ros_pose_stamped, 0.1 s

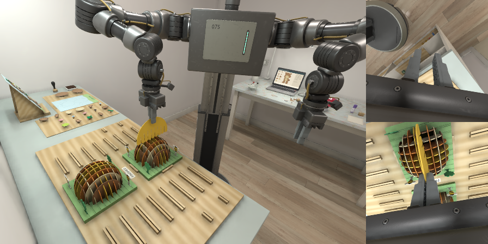R 405 -285 224, 1 0 -100, 60 80 1, 1. L 455 273 243, 0 0 -100, 100 0 0, 22. Base. Camera 1065 -97 613, -86 -8 -50, -12 99 5
right_pose: {position: {x: 0.4047, y: -0.2847, z: 0.2244}, orientation: {x: 0.315, y: 0.949, z: 0.003, w: 0.003}}
right_gripper: {position: 0.0013}
left_pose: {position: {x: 0.4549, y: 0.2728, z: 0.2429}, orientation: {x: 0.706, y: 0.708, z: 0.000, w: 0.000}}
left_gripper: {position: 0.0216}
base: {forward: 0.0000, left: 0.0000, turn_left: 0.000}

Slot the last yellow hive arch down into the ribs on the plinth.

right_pose: {position: {x: 0.4040, y: -0.2842, z: 0.2222}, orientation: {x: 0.315, y: 0.949, z: 0.003, w: 0.003}}
right_gripper: {position: 0.0000}
left_pose: {position: {x: 0.4549, y: 0.2725, z: 0.2429}, orientation: {x: 0.706, y: 0.708, z: 0.000, w: 0.000}}
